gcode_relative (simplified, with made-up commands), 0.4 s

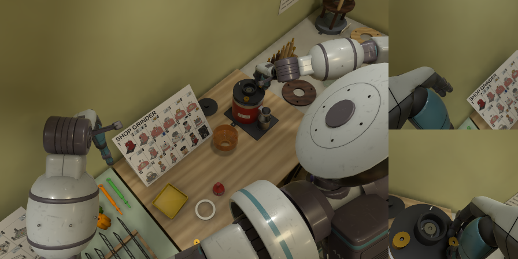R 647 -229 211, 4 -2 -100, 98 -19 4, 14, tips 20 43 152, 33 77 153, 9 77 154. L 517 480 509, 0 0 -100, -100 0 0, 119, tips 21 14 152, 30 -130 154, 6 -130 154. Base. Camera -4 361 1208, 51 -18 -85, -45 -89 -9

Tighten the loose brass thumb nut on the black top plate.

T1 G91 G1 X0.7 Y0.4 Z-0.2 A0.4 B-0.3 C-9.0 S0.2
